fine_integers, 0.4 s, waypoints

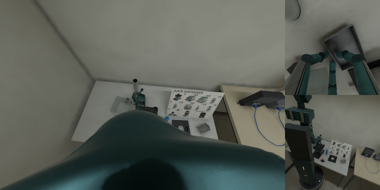R 501 -19 25, 0 0 -100, -94 -34 0, 24, tips 0 -20 153, 18 10 152, -18 10 152. Base. Camera 94 -10 930, 47 -7 -88, -15 -99 0
50094,-1925,2549,-25718,18036,-89,2387,0,-2014,15300,1758,1015,15230,-1756,1014,15232,0,0,0

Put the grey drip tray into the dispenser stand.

50066,-1939,2465,-25710,18028,-106,1417,0,-1414,15200,1358,815,15230,-1356,814,15232,6,0,-1
